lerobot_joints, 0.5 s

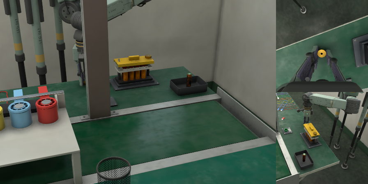R joints -33 108 91 124 76 79 -43, 575 -195 20, 0 0 -100, 71 70 0, 23. Torso joints 547. Camera 1673 -971 633, -64 63 -45, 70 72 1
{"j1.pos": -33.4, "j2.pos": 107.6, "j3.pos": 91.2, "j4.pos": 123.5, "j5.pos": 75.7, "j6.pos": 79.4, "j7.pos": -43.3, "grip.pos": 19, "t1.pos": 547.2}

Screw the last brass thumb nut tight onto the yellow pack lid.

{"j1.pos": -35.0, "j2.pos": 109.2, "j3.pos": 87.2, "j4.pos": 122.1, "j5.pos": 72.2, "j6.pos": 82.2, "j7.pos": -72.4, "grip.pos": 12, "t1.pos": 546.6}
